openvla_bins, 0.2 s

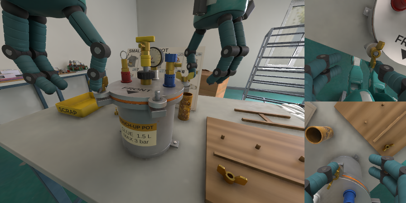R 115 -61 226, 1 91 41, 36 38 -85, 49, tips 0 -36 146, 12 30 147, -12 30 147. L -128 -31 163, 0 91 41, 100 1 -2, 49, tips 0 36 146, 12 -30 146, -12 -30 146. Base. Head 13 24. Camera 223, 0 -91 -41

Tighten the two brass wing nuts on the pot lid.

126 131 122 128 128 128 72 128 129 128 128 128 128 128 128 128 121 127 131 128 128 128 72 128 128 128 128 128 128 128 128 128 128 128 128 128 128
